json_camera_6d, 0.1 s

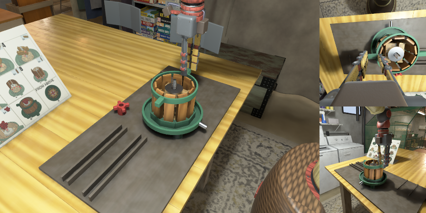R 92 -131 753, 1 74 67, -54 57 -62, 34. Camera 558, 2 -78 -63
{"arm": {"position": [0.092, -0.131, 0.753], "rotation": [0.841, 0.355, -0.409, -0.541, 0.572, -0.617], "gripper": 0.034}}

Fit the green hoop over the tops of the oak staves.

{"arm": {"position": [0.092, -0.131, 0.753], "rotation": [0.839, 0.356, -0.411, -0.543, 0.572, -0.615], "gripper": 0.048}}
